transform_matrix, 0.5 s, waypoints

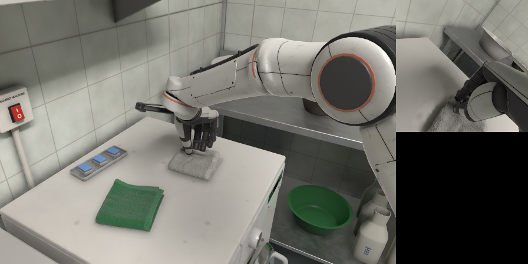R 776 218 35, 11 -5 -99, 90 -41 12, 0, tips 22 57 178, 32 75 180, 6 73 179, -18 70 173, -39 73 155. Camera -22 363 546, 85 -18 -49, -19 -98 2
matrix: 0.415 0.902 0.114 0.776 0.910 -0.413 -0.046 0.218 0.005 0.123 -0.992 0.035; gripper: 0.000; thumb: 0.022 0.057 0.178; index: 0.032 0.075 0.180; middle: 0.006 0.073 0.179; ring: -0.018 0.070 0.173; little: -0.039 0.073 0.155

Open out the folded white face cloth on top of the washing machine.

matrix: 0.394 0.913 0.108 0.768 0.914 -0.402 0.064 0.221 0.102 0.074 -0.992 0.069; thumb: 0.026 0.096 0.160; index: 0.028 0.051 0.170; middle: 0.006 0.062 0.173
